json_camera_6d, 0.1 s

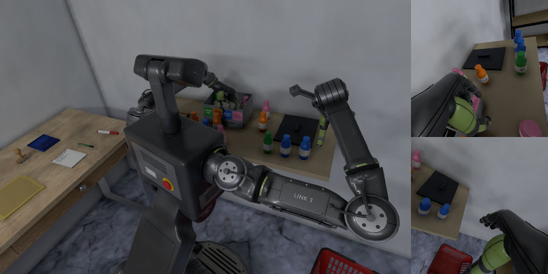R 386 -11 834, 10 79 61, 66 -51 55, 96, tips 15 -12 123, 21 106 124, 4 106 125, -13 107 122, -28 104 102. L 111 -133 1235, 16 92 36, -98 20 -8, 26, tips 15 -18 124, 15 -75 125, 7 -43 74, -10 -41 65, -22 -40 58. Base. Camera 797, -10 -79 -60
{"right": {"position": [0.386, -0.011, 0.834], "rotation": [-0.744, -0.345, 0.572, 0.660, -0.514, 0.548], "gripper": 0.096, "thumb": [0.015, -0.012, 0.123], "index": [0.021, 0.106, 0.124], "middle": [0.004, 0.106, 0.125], "ring": [-0.013, 0.107, 0.122], "little": [-0.028, 0.104, 0.102]}, "left": {"position": [0.111, -0.133, 1.235], "rotation": [0.141, 0.343, -0.929, -0.978, 0.195, -0.076], "gripper": 0.026, "thumb": [0.015, -0.018, 0.124], "index": [0.015, -0.075, 0.125], "middle": [0.007, -0.043, 0.074], "ring": [-0.010, -0.041, 0.065], "little": [-0.022, -0.040, 0.058]}, "base": [0.000, 0.000, 0.000]}

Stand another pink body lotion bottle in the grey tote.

{"right": {"position": [0.386, -0.011, 0.833], "rotation": [-0.744, -0.345, 0.572, 0.660, -0.514, 0.548], "gripper": 0.096, "thumb": [0.015, -0.012, 0.123], "index": [0.021, 0.106, 0.124], "middle": [0.004, 0.106, 0.125], "ring": [-0.013, 0.107, 0.122], "little": [-0.028, 0.104, 0.102]}, "left": {"position": [0.079, -0.092, 1.198], "rotation": [0.068, 0.250, -0.966, -0.988, 0.149, -0.031], "gripper": 0.026, "thumb": [0.015, -0.019, 0.124], "index": [0.015, -0.076, 0.126], "middle": [0.006, -0.043, 0.073], "ring": [-0.010, -0.041, 0.066], "little": [-0.021, -0.040, 0.059]}, "base": [0.000, 0.000, 0.000]}
